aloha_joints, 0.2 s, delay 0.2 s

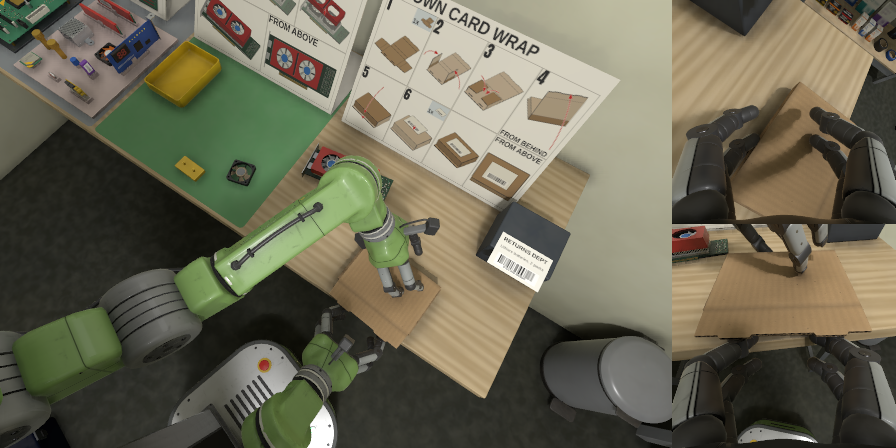R joints -54 -51 52 88 -25 -65 166, 402 10 -2, 78 13 -61, 17 -99 0, 55, tips 18 -36 146, 18 36 147, -18 36 147, -18 -36 147. L joints -7 -19 74 47 60 -103 87, 535 23 50, 20 -50 -84, -72 -66 22, 56, tips 18 36 147, 18 -36 147, -18 -37 147, -18 40 146. Torso joints 725. Base. Camera 318 0 717, 24 25 -94, 76 -65 2
[-0.121, -0.337, 1.292, 0.819, 1.052, -1.795, 1.518, 0.44, 0.018, 0.036, 0.147, 0.018, -0.036, 0.147, -0.018, -0.037, 0.147, -0.018, 0.040, 0.146, -0.940, -0.889, 0.914, 1.540, -0.434, -1.128, 2.891, 0.44, 0.018, -0.036, 0.146, 0.018, 0.036, 0.147, -0.018, 0.036, 0.147, -0.018, -0.036, 0.147, 0.725, 0.000, 0.000, 0.000]

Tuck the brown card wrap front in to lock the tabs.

[-0.128, -0.344, 1.278, 0.823, 1.035, -1.772, 1.514, 0.45, 0.018, 0.036, 0.147, 0.018, -0.036, 0.147, -0.018, -0.026, 0.146, -0.018, 0.027, 0.147, -1.001, -0.954, 0.924, 1.603, -0.432, -1.177, 2.945, 0.46, 0.018, -0.036, 0.147, 0.018, 0.037, 0.147, -0.018, 0.036, 0.147, -0.018, -0.035, 0.147, 0.724, 0.000, 0.000, 0.000]
